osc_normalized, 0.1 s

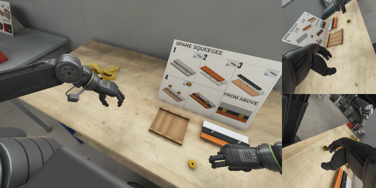R 326 -161 950, -1 8 -100, -26 96 8, 42, tips 13 13 104, 20 67 105, 5 68 105, -9 34 55, -18 33 50. L 343 270 1011, 0 0 -100, -57 82 0, 34, tips 12 -16 104, 20 -62 105, 5 -62 105, -8 -34 56, -18 -33 50. Base. Head 27 49. Camera 122 35 1415, 59 29 -75, 45 -89 0

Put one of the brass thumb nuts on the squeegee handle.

[-0.018, 0.093, -0.027, -0.030, -0.013, 0.185, 0.06, 0.003, 0.006, 0.000, 0.000, 0.000, 0.000, 0.000, -0.012, 0.000, 0.000, 0.000, 0.000, 0.000, 0.000, 0.000, 0.000, 0.002, 0.000, 0.000, 0.000, 0.000, 0.17, 0.000, 0.000, 0.000, 0.000, 0.000, 0.000, 0.000, 0.000, 0.000, 0.000, 0.000, 0.000, 0.000, 0.000, 0.000, 0.000, 0.000, 0.000, 0.000, 0.000]
